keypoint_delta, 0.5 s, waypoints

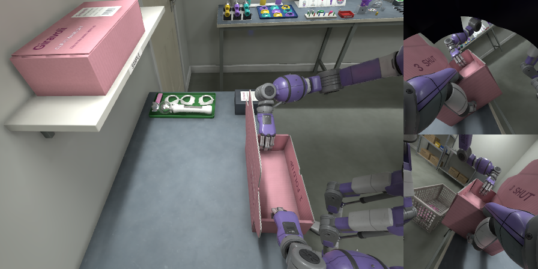R 232 727 605, -2 98 -18, -6 -18 -98, 3, tips 15 43 119, 22 61 125, 5 62 124, -13 62 121. L 211 713 254, 1 97 24, -8 24 -97, 20, tips 16 -37 122, 21 -72 126, 4 -73 125, -13 -73 121. Base. Camera 1552, -5 73 68, 100 6 0

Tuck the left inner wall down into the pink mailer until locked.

R501508502501499495502501504t503519491i499484494m500493496r500496499 L499500498502495518499503483t502481492i499522494m501512497r501505499 B500500500
